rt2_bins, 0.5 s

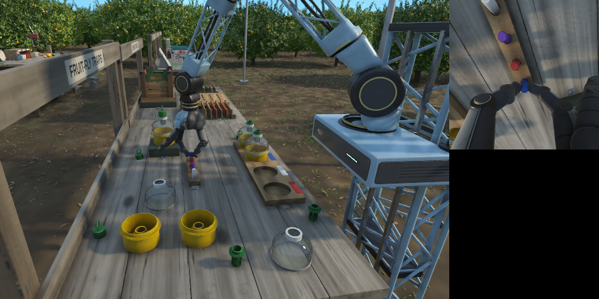R 591 -289 59, 0 1 -100, 95 -32 0, 12, tips 0 -18 177, 30 122 159, 0 17 179, -30 121 160. Base. Camera 570 778 518, -10 -92 -39, -99 10 1

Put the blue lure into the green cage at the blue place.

0 117 127 167 128 128 128 255 128 130 128 128 116 137 128 124 127 128 116 138 128 128 128
